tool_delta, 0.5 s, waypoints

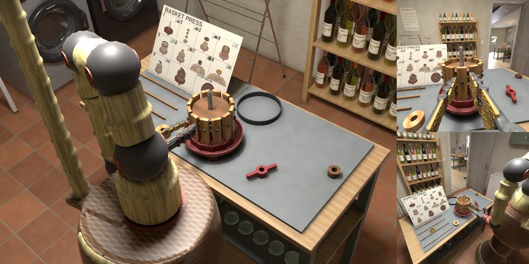R -124 1141 1161, 73 13 67, 68 0 -74, 36. Base. Camera 1315, -5 71 71, 100 7 0

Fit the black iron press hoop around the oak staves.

R523610517457498549490 B500500500
